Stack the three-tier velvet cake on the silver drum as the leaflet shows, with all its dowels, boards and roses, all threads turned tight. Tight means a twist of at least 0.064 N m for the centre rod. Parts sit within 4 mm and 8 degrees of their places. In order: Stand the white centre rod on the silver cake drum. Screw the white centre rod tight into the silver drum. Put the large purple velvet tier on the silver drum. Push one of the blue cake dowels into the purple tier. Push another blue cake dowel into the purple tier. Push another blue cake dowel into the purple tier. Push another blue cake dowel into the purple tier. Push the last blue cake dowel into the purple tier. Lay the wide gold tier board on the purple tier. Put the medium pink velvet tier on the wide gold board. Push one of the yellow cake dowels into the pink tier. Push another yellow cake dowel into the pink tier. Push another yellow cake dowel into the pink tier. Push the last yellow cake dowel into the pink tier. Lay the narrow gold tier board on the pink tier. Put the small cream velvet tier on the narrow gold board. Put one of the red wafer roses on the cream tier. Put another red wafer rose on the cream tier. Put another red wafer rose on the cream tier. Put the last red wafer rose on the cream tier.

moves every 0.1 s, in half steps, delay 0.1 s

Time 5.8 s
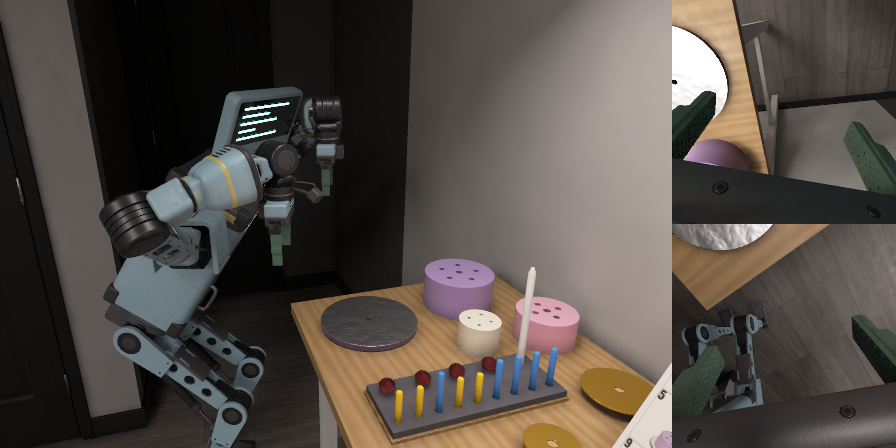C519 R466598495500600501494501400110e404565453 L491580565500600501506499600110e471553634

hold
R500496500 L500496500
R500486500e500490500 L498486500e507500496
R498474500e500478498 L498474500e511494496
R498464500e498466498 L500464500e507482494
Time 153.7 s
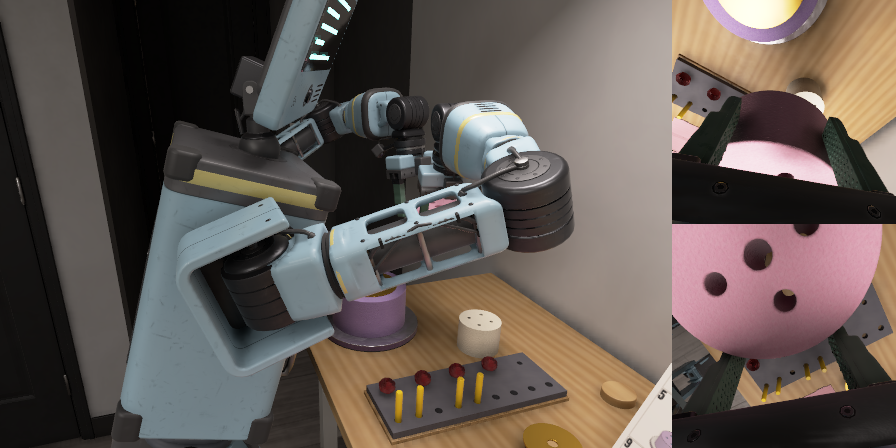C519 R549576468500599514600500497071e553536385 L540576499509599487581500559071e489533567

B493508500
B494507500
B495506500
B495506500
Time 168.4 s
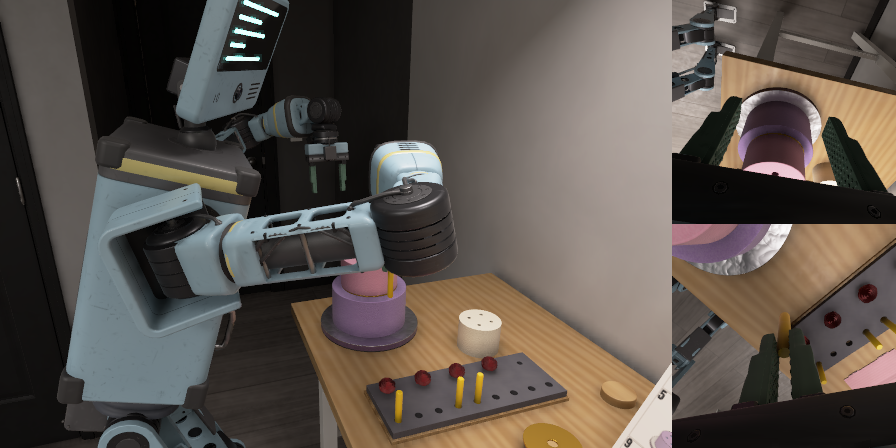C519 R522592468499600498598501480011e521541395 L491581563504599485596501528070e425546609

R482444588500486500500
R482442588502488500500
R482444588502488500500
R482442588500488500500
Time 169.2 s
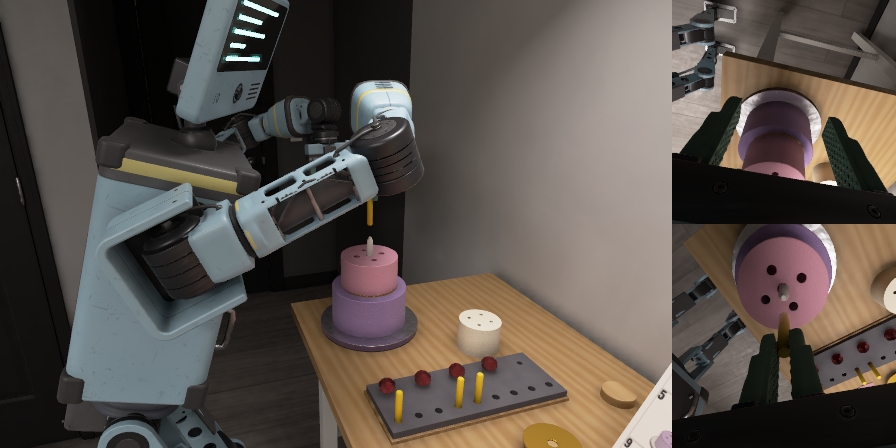C519 R514567507499600498600501500011e513528436 L491580563504599485596501528070e425546609

R497566523500488498500
R501570504502492500500
R502556498
R500544498
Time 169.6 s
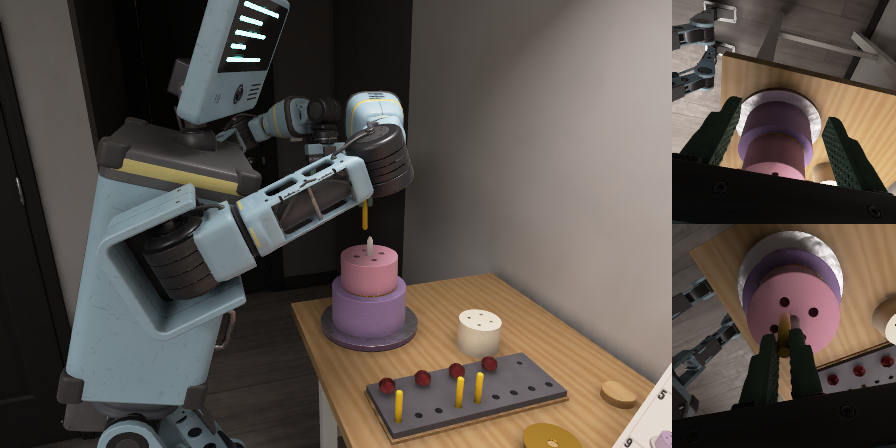C519 R514579512499600498600501508011e516536437 L491581563504599485596501528070e425546609

R498536500500498500500
R500520502
hold
hold
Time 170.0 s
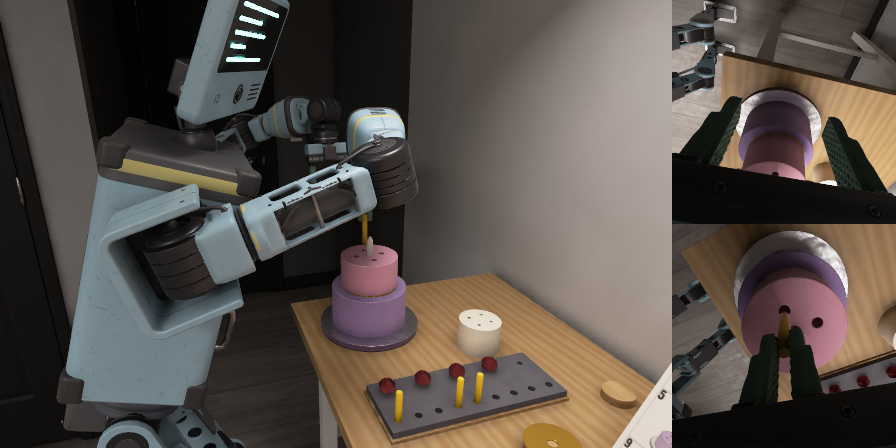C519 R514585513500600498600501509011e517538437 L491581563504599485596501528070e425546609

R500500498
R500502500
R500510500e500498498
R498518500
R498520500
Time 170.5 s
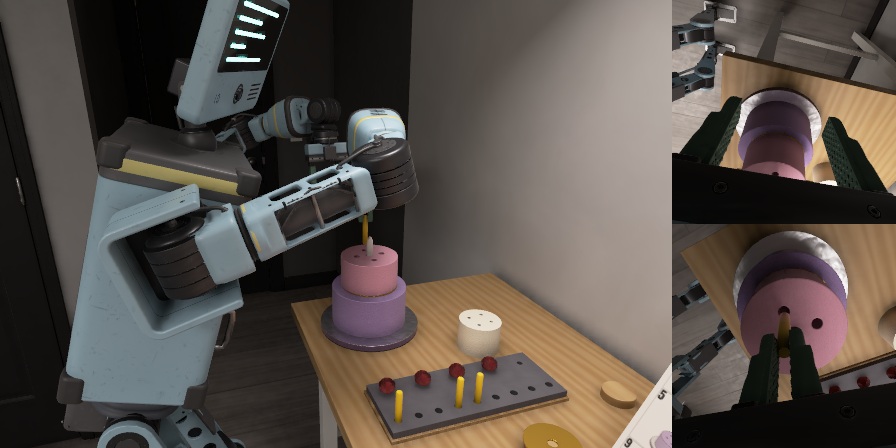C519 R513586512500600498600501509011e517538437 L491581563504599485596501528070e425546609

R500522500
R500518500
R500516500
R500510500
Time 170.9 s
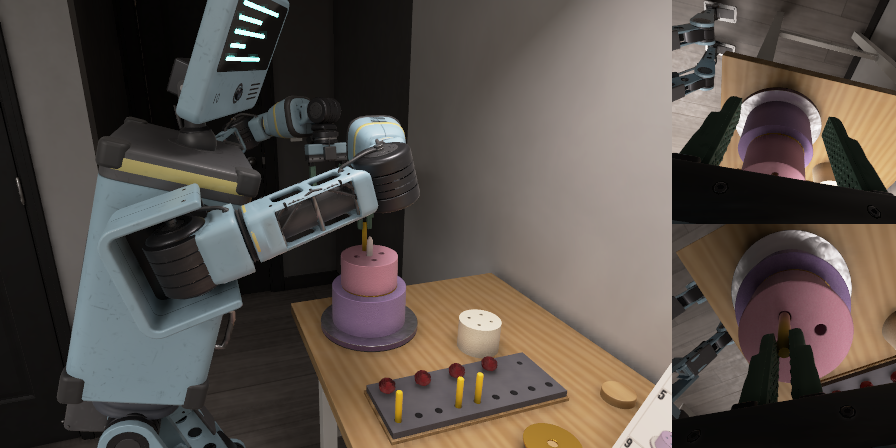C519 R513591512499600498600501509011e517541437 L491581563504599485596501528070e425546609

hold
hold
R502512498
R501526496
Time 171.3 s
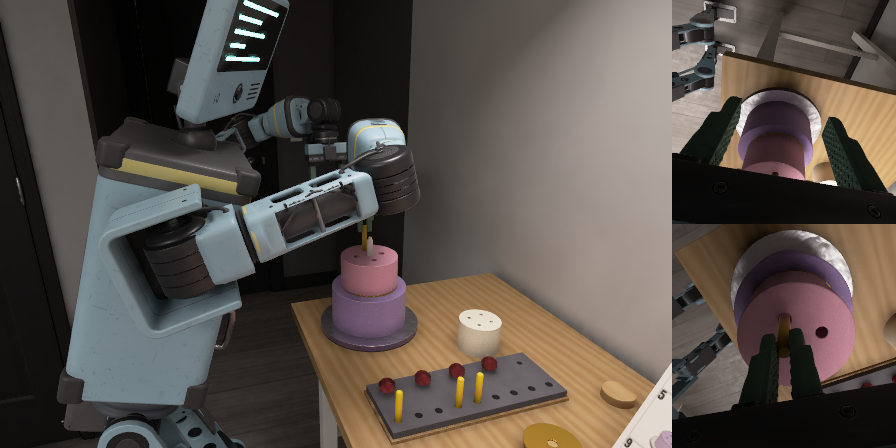C519 R513592512500600498600501509011e518541437 L491581563504599485596501528070e425546609

R502540498
R500548500
R500544500
R500530500500500500511e502508500
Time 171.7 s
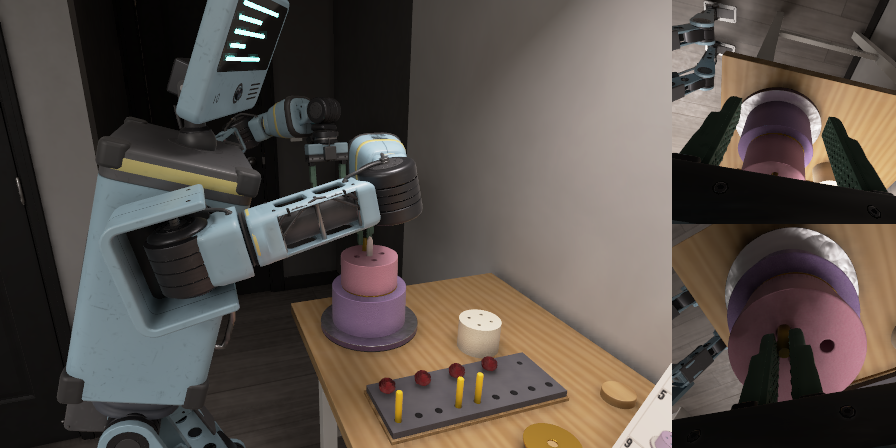C519 R513602512499600498600501509011e519547436 L491581563504599485596501528070e425546609

R500516498
hold
R500500500
hold
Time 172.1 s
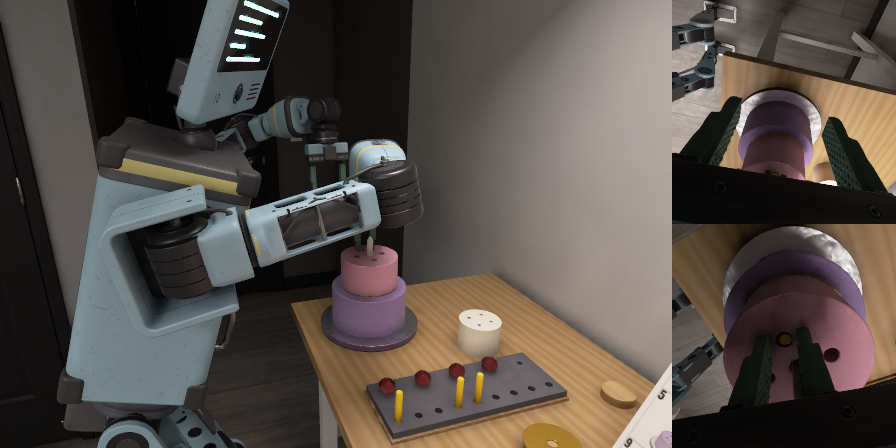C519 R513604512499600498600501509022e519547436 L491581563504599485596501528070e425546609

hold
R500482500
R500460500500502500504
R500434500500504500500
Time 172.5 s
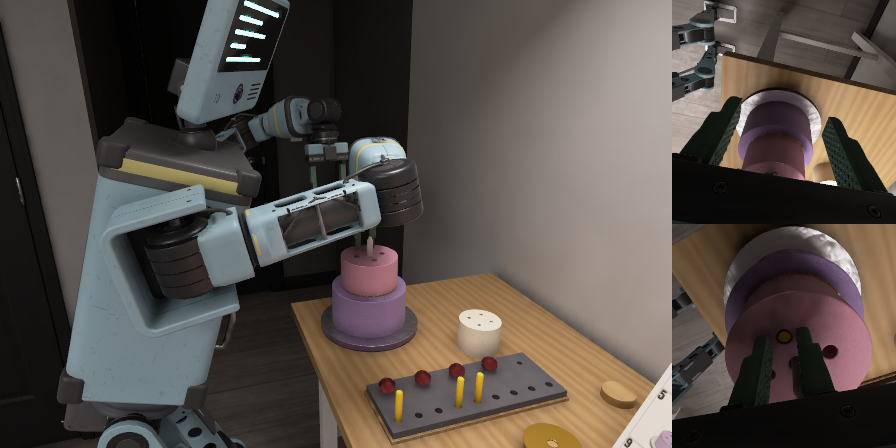C519 R513600512499600498600501508024e519545436 L491581563504599485596501528070e425546609

R503420493500506500500
R514436468500510500500
R527470437500512500500e513480438
R539506416500512500500e521500418
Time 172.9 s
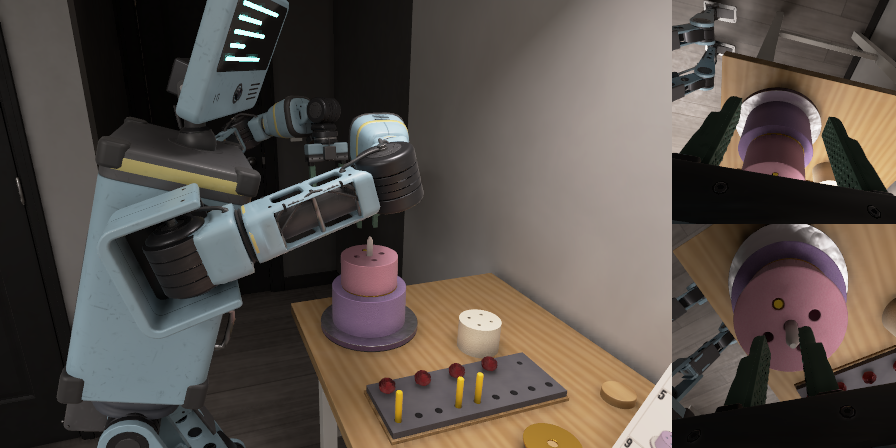C519 R516587505500600498600500501026e519538429 L491581563504599485596501528070e425546609

R542530409500512500500e522514409
R540542410500510500500e517522408
R540542410500510500500e511524410
R540540410498510500500e506524413
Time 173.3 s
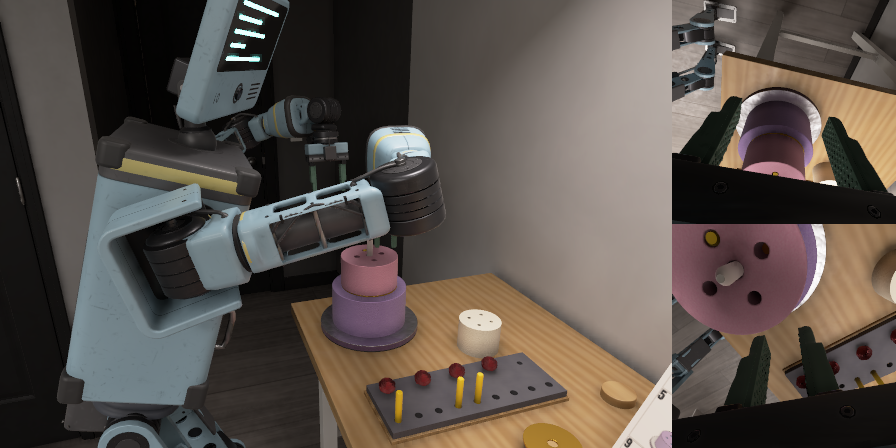C519 R525595485500600499600500493026e523543409 L491581563504599485596501528070e425546609

R540540408498510500500e500524414
R540540410500510502500e495524417
R542540409500510500500
R540542408498510500500
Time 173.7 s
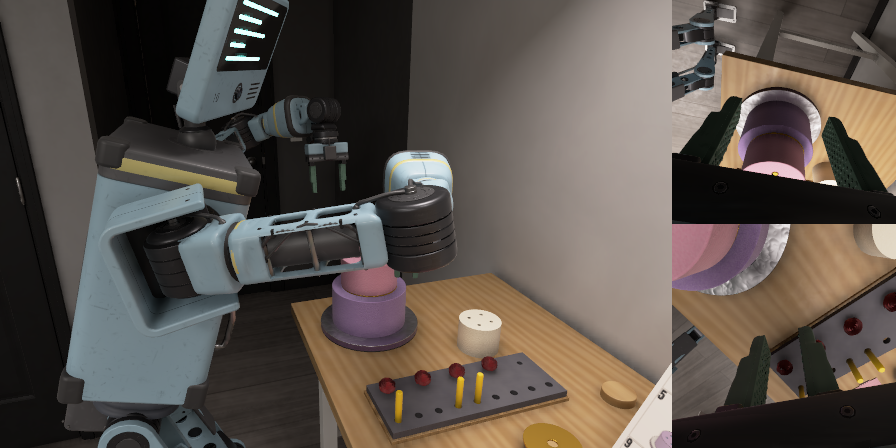C519 R534604464499600499599501485026e522548389 L491581563504599485596501528070e425546609

R540540410500510500500
R542540409500510500500
R540542410500510500500e476522434
R540540410500510500500e473516438
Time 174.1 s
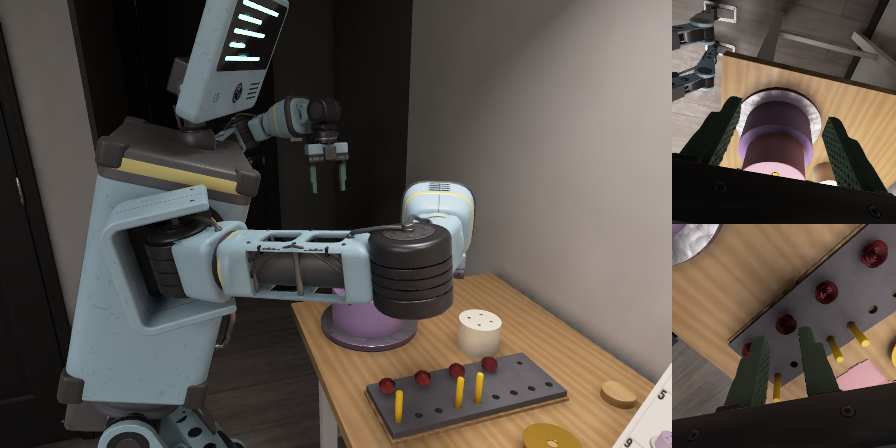C519 R543613444498600499597501477026e517554373 L491581563504599485596501528070e425546609

R540540412500510500500
R536542421500510498500
R527548435498508498500
R516542462
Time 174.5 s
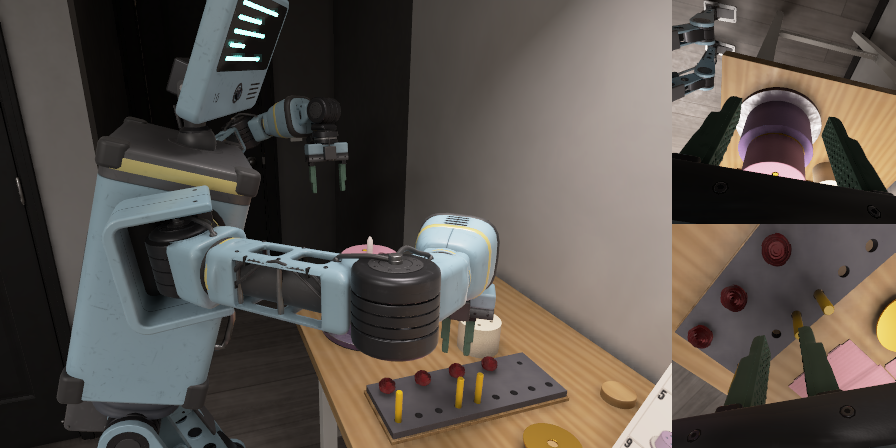C519 R550623427499600499596501471026e511559362 L491581563504599485596501528070e425546609

R507534486
R502520500500500500500
hold
hold
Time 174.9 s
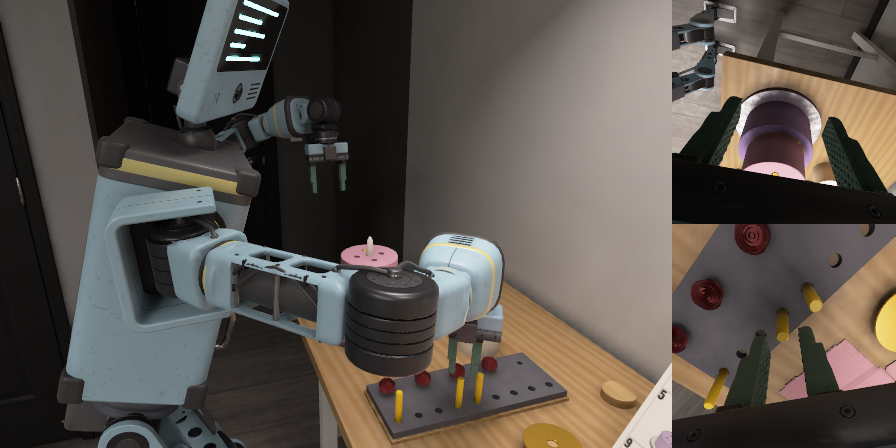C519 R551628425498600499595501470026e511561362 L491581563504599485596501528070e425546609

hold
R498514500
R496528499
R498534498
R500528498e503504503
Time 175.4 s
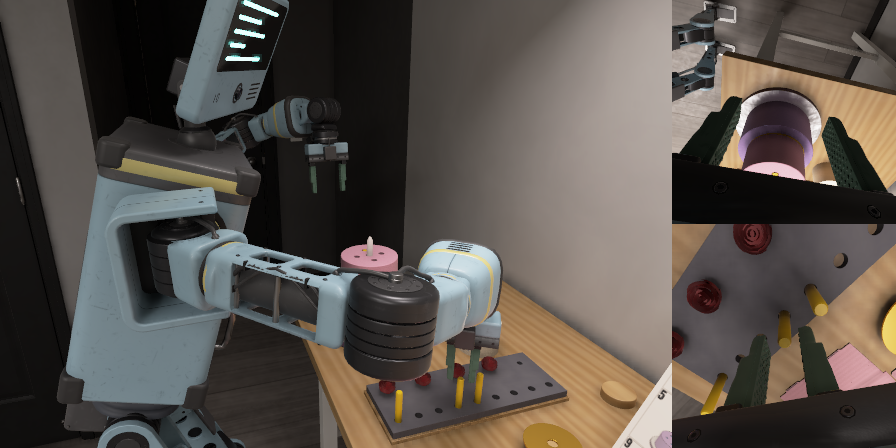C519 R551632425499600499595501470026e511563362 L491581563504599485596501528070e425546609

R500518500
hold
hold
R500500500500500500495
hold
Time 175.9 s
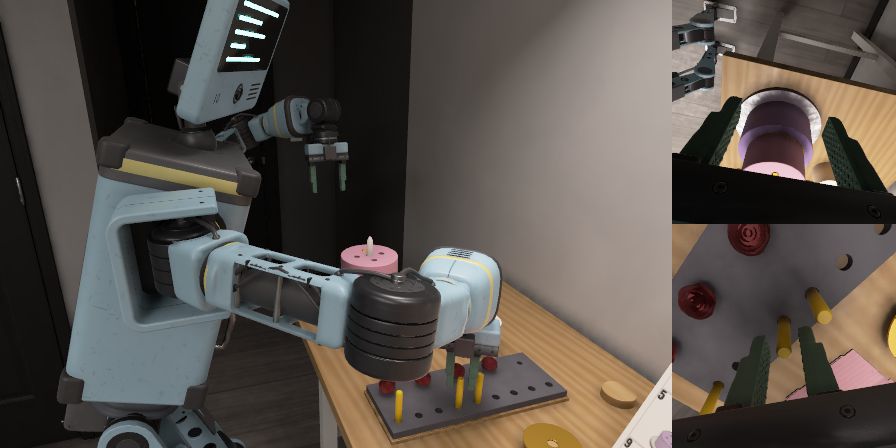C519 R551635425499600499595501470024e511563362 L491581563504599485596501528070e425546609

R500500500500500500495
R500500500500500500495
R500500498500500500495
R500500498500500500495
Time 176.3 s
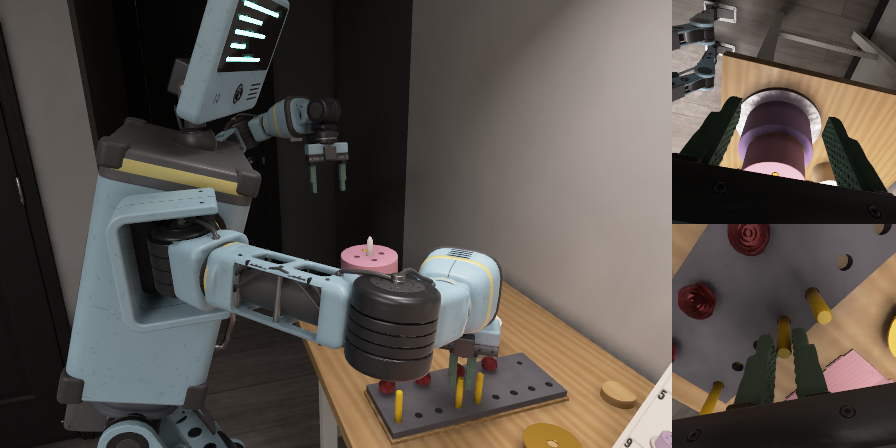C519 R551635425499600499595501470014e511563362 L491581563504599485596501528070e425546609

R500500500500500500496
R500500500500500500497
hold
R498500500500500500497
hold
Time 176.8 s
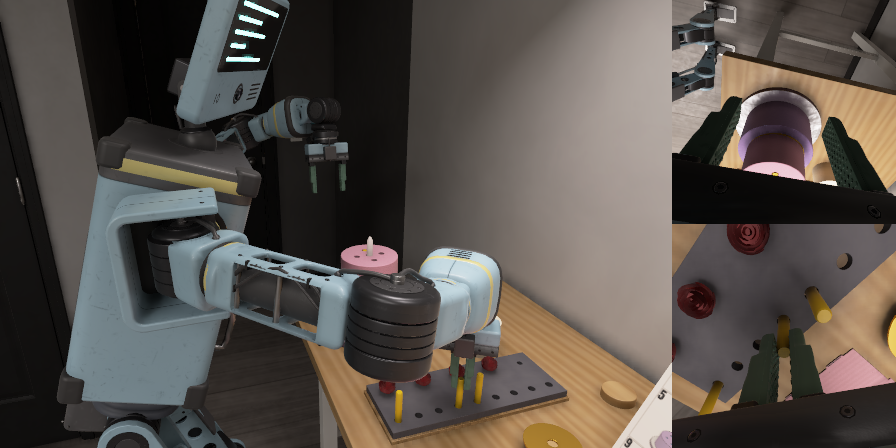C519 R550635425499600499595501470011e511563362 L491581563504599485596501528070e425546609

R500500500
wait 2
R500482500
R498462502
R495444513500498500500
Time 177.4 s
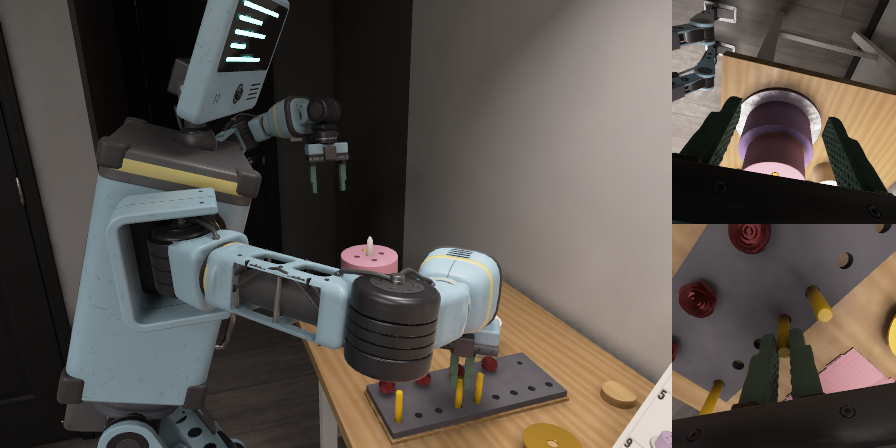C519 R550632425499600499595501470011e511562361 L491581563504599485596501528070e425546609

R486434532500496500500
R475434556500492500500
R467442575500488500500e524470544
R463448584500488500500e528470555
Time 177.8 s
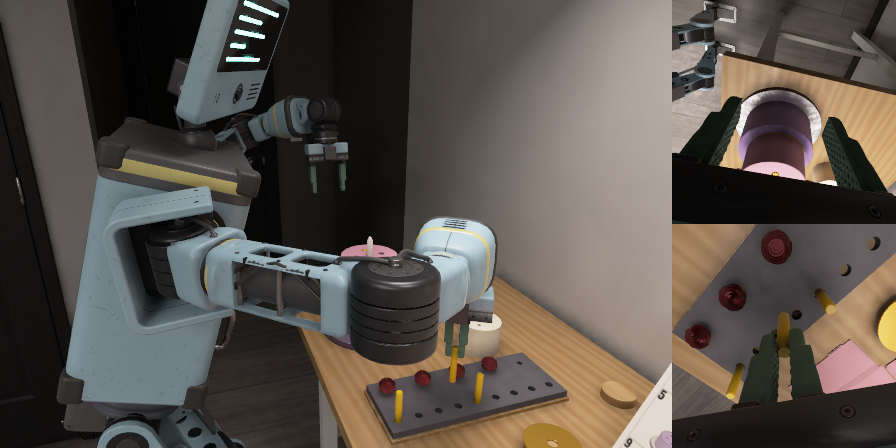C519 R546618434499600499597501475011e514556367 L491581563504599485596501528070e425546609

R461448586500488500500e527470560
R461448584500486502500e526474562
R463444584500486502500e522470567
R463448584500488500500e519470570
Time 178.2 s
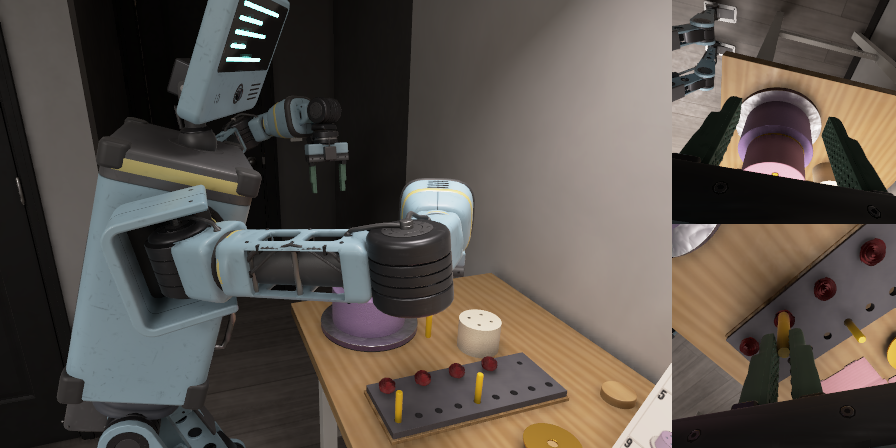C519 R538606452499600498599501485011e520550381 L491581563504599485596501528070e425546609

R463448584500488500500e513466573
R463448584500488500500
R461448584500488500500
R461450584500488500500
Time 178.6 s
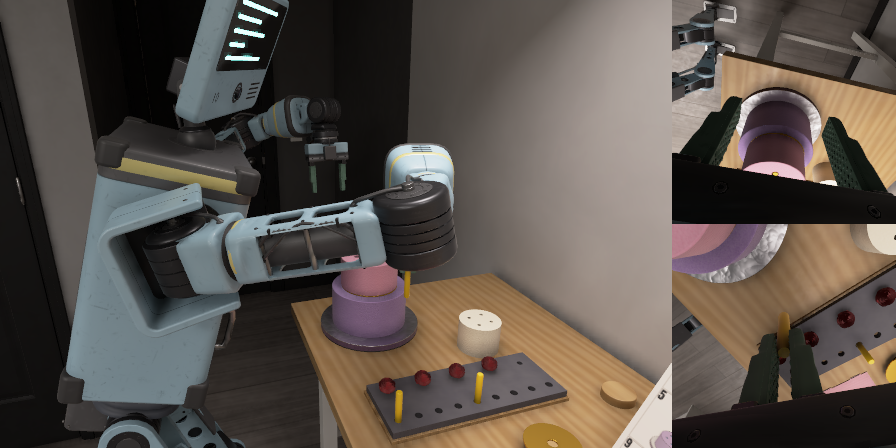C519 R530595471499600498600501494011e522543398 L491581563504599485596501528070e425546609

R463448584500486500500
R462448582500486502500e490466580
R465454577502488500500
R472474561502492500500
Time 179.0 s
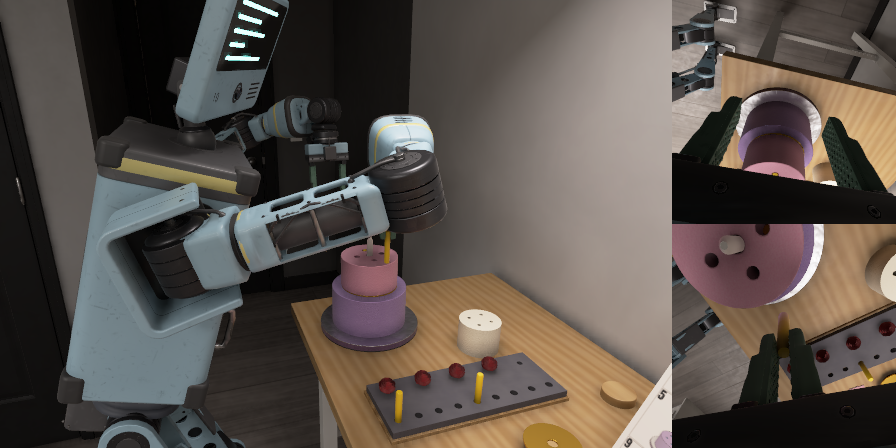C519 R522583489499600498600501504011e521536416 L491581563504599485596501528070e425546609

R479498543500494500500
R490520522
R498528509
R500520500
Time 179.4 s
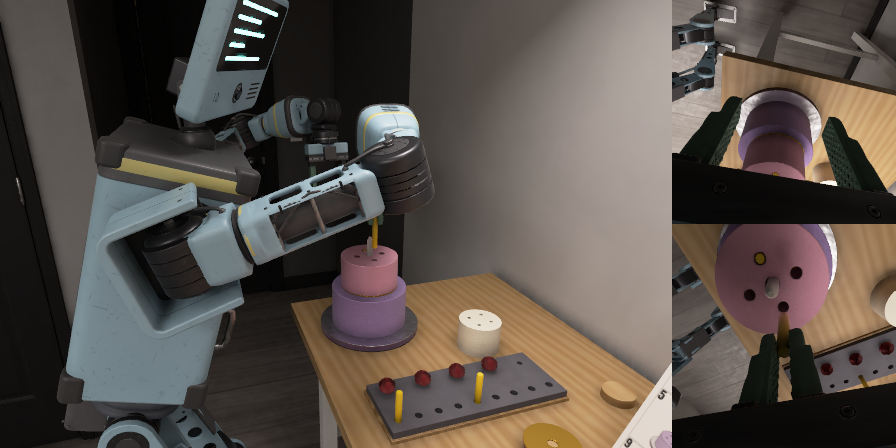C519 R518584498499600498600501508011e520537423 L491581563504599485596501528070e425546609

hold
hold
hold
R500508500
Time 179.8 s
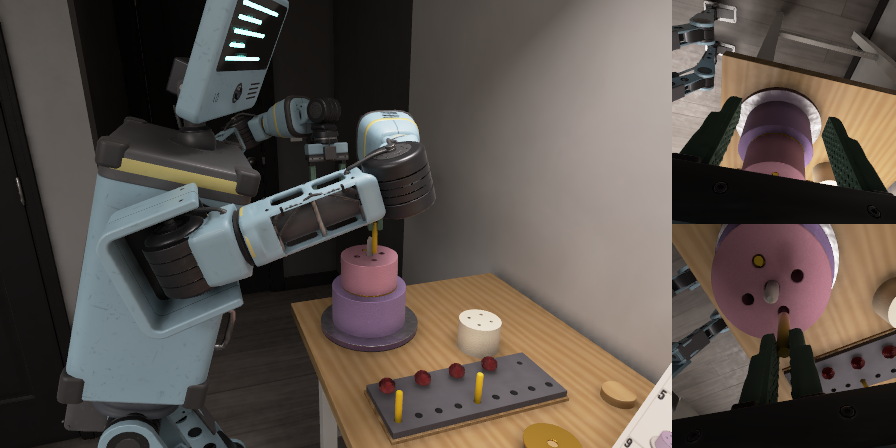C519 R518585498500600498600501508011e520538422 L491581563504599485596501528070e425546609

R500518500
R500522500
R500520500
R500518500
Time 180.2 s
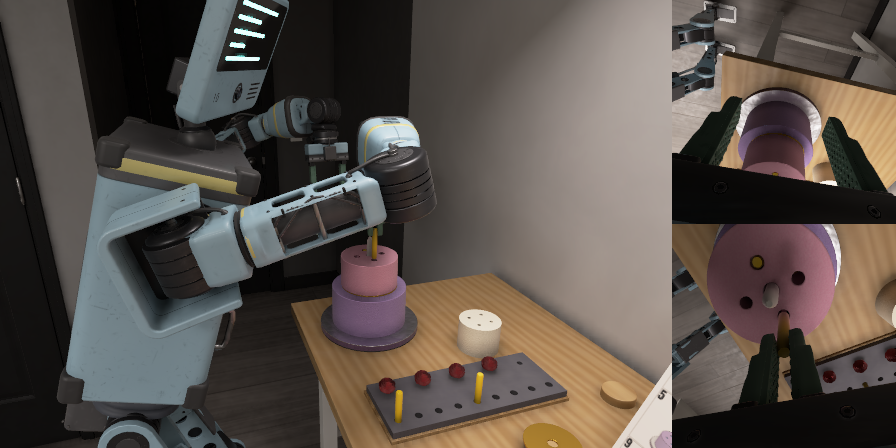C519 R518590498499600498600501508011e521540422 L491581563504599485596501528070e425546609

R500516500
R500510500
hold
hold
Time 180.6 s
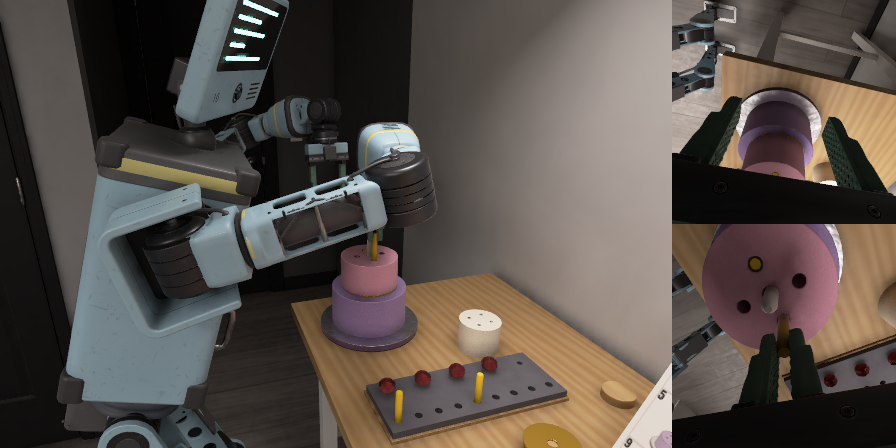C519 R518592498500600498600501508011e521541422 L491581563504599485596501528070e425546609

R500512500e500498500
R500528500
R500542500
R500548500
R500542500
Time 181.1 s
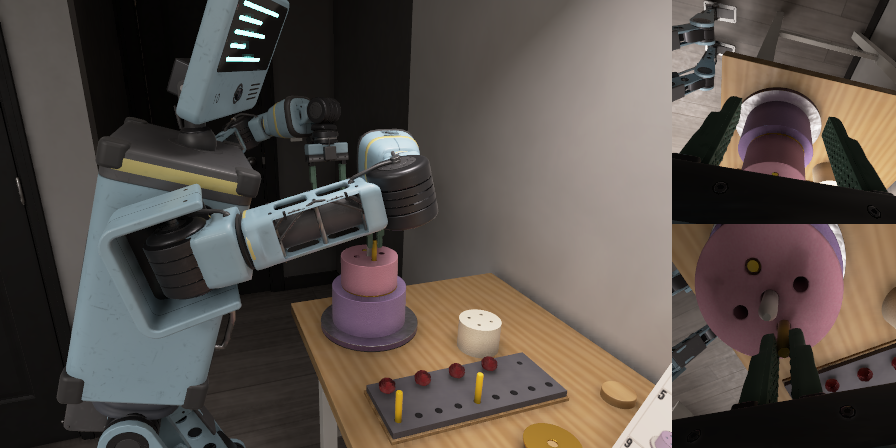C519 R518600498499600498600501508011e522545422 L491581563504599485596501528070e425546609

R500528500500500500511
R500514500
hold
R500502500
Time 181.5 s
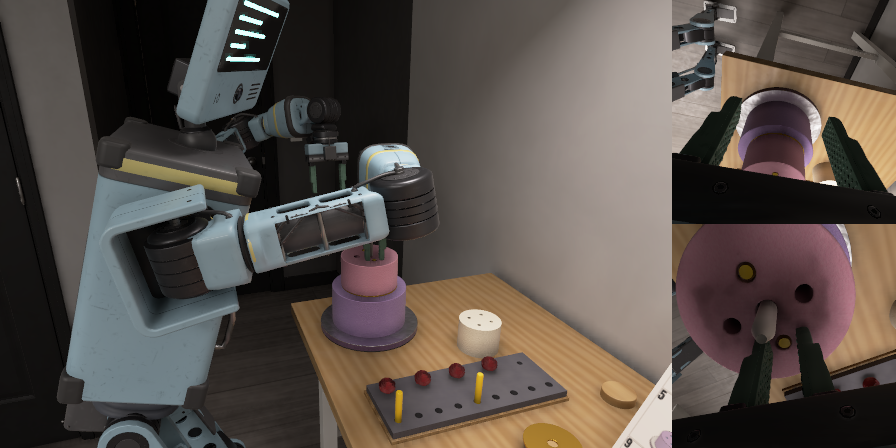C519 R518604498500600498600501508022e523547422 L491581563504599485596501528070e425546609

hold
hold
R500486498
R500472492500500500504
